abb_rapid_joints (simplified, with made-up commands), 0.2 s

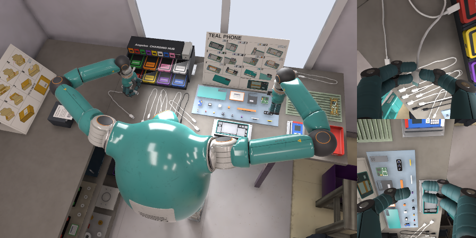R joints 48 100 -40 113 -79 85 29, 360 -428 194, -1 0 -100, -100 -1 1, 18, tips 0 -18 129, 12 17 130, -12 17 131. L joints 65 76 -63 114 -91 82 23, 393 288 103, -4 -3 -100, 87 -49 -2, 6, tips 0 13 128, 12 -8 130, -12 -13 130. Torso joints 485. Base. Camera -354 -241 1348, 44 18 -88, 21 -97 -9
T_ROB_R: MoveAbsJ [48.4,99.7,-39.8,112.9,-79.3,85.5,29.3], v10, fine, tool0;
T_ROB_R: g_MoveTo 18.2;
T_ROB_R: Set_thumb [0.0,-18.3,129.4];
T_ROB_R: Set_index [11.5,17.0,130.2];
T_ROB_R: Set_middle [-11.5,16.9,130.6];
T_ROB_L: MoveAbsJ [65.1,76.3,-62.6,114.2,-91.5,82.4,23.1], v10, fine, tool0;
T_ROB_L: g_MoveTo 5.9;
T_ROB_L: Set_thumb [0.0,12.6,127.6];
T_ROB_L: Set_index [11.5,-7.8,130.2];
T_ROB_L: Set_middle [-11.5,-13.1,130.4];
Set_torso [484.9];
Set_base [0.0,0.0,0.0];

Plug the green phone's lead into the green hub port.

T_ROB_R: g_MoveTo 18.4;
T_ROB_R: Set_thumb [0.0,-18.7,129.4];
T_ROB_R: Set_index [11.5,16.9,130.3];
T_ROB_R: Set_middle [-11.5,16.8,130.6];
T_ROB_L: MoveAbsJ [67.1,75.4,-61.1,109.7,-89.4,84.6,39.2], v150, fine, tool0;
T_ROB_L: g_MoveTo 0.0;
T_ROB_L: Set_thumb [0.0,1.6,122.6];
T_ROB_L: Set_index [11.5,2.3,125.1];
T_ROB_L: Set_middle [-11.5,-1.9,125.2];
